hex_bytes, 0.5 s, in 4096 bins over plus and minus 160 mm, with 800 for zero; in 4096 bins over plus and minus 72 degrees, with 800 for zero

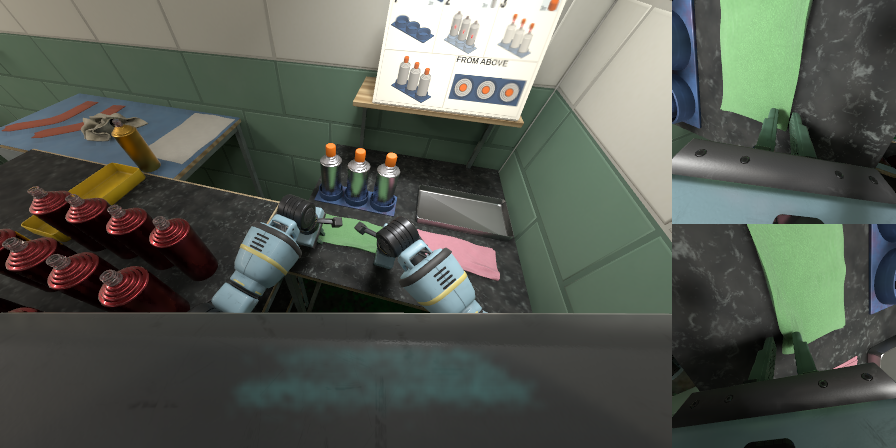R 139 610 376, 2 93 37, 30 -36 88, 24. L -51 611 435, 21 93 29, -29 34 -89, 18. Base. Camera 637, 0 78 63, 100 0 0

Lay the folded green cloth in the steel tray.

8127D578F8D680B81ABA981382178A7247FF7EAB98800800800
